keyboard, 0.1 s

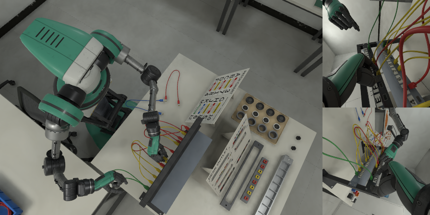R -179 992 -2, 69 58 -42, 52 0 86, 16, tips 15 25 125, 15 68 125, 6 44 74, -9 40 66, -21 39 59. L 11 1028 129, 66 59 -47, 58 0 82, 1, tips 15 -34 124, 16 -57 125, 6 -44 72, -10 -40 64, -21 -40 58. Base. Camera 1310, 0 93 36, 100 0 0

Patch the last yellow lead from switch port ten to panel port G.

R> x1 L> d1 x1 thumb -1 1 0 index 0 0 -1 middle 0 0 -1 ring 0 0 -2
